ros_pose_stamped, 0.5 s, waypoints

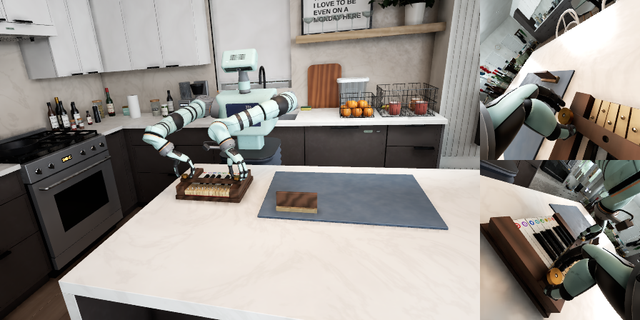R 617 -115 996, 0 0 -100, -19 98 0, 38, tips 13 14 105, 20 64 106, 5 65 105. L 611 113 996, 0 0 -100, -44 -90 0, 37, tips 13 -15 105, 20 -64 105, 5 -64 106. Base. Camera 1672 481 1450, -90 -30 -33, -29 95 -8
right_pose: {position: {x: 0.6173, y: -0.1154, z: 0.9965}, orientation: {x: 0.095, y: -0.995, z: -0.002, w: 0.001}}
right_gripper: {position: 0.0375}
right_thumb: {thumb_x: 0.0126, thumb_y: 0.0143, thumb_z: 0.1047}
right_index: {index_x: 0.0198, index_y: 0.0643, index_z: 0.1056}
right_middle: {middle_x: 0.0054, middle_y: 0.0645, middle_z: 0.1054}
left_pose: {position: {x: 0.6113, y: 0.1130, z: 0.9961}, orientation: {x: 0.974, y: -0.228, z: 0.002, w: 0.001}}
left_gripper: {position: 0.0370}
left_thumb: {thumb_x: 0.0132, thumb_y: -0.0146, thumb_z: 0.1046}
left_index: {index_x: 0.0197, index_y: -0.0641, index_z: 0.1053}
left_middle: {middle_x: 0.0049, middle_y: -0.0643, middle_z: 0.1059}
base: {forward: 0.0000, left: 0.0000, turn_left: 0.000}

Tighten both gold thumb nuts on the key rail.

right_pose: {position: {x: 0.6185, y: -0.1164, z: 0.9964}, orientation: {x: 0.094, y: -0.996, z: -0.001, w: 0.001}}
right_gripper: {position: 0.0204}
right_thumb: {thumb_x: 0.0127, thumb_y: 0.0230, thumb_z: 0.1047}
right_index: {index_x: 0.0198, index_y: 0.0534, index_z: 0.1056}
right_middle: {middle_x: 0.0053, middle_y: 0.0554, middle_z: 0.1055}
left_pose: {position: {x: 0.6112, y: 0.1122, z: 0.9952}, orientation: {x: 0.974, y: -0.229, z: 0.003, w: 0.000}}
left_gripper: {position: 0.0196}
left_thumb: {thumb_x: 0.0124, thumb_y: -0.0242, thumb_z: 0.1046}
left_index: {index_x: 0.0197, index_y: -0.0550, index_z: 0.1054}
left_middle: {middle_x: 0.0049, middle_y: -0.0544, middle_z: 0.1050}
base: {forward: 0.0001, left: -0.0001, turn_left: 0.000}
